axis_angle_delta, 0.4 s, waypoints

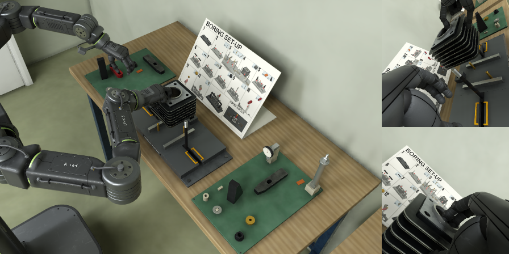R 586 -165 222, 50 -1 -86, 86 -1 50, 35, tips 12 14 104, 20 62 105, 4 61 106, -8 36 47, -18 35 43. L 564 59 210, 10 -14 -98, -56 81 -17, 35, tips 12 -16 105, 20 -63 105, 5 -64 106, -8 -34 55, -18 -33 50. Base. Camera 99 -957 1162, 40 52 -76, 79 -61 0

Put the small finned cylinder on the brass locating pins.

right position: -1.2 1.0 -6.6; rotation: -0.06 -1.00 0.00 1.7; gripper: 2.0; thumb: 0.4 3.7 -1.4; index: -0.1 -1.4 -0.4; middle: 0.0 -1.6 -0.8; ring: 0.0 -0.1 0.0; little: 0.0 0.0 0.0
left position: -0.1 0.0 0.1; gripper: 3.6; thumb: 0.0 0.0 0.0; index: 0.0 0.0 0.0; middle: 0.0 0.0 0.0; ring: 0.0 0.0 0.0; little: 0.0 0.0 0.0
base: 0.0 0.0 0.0
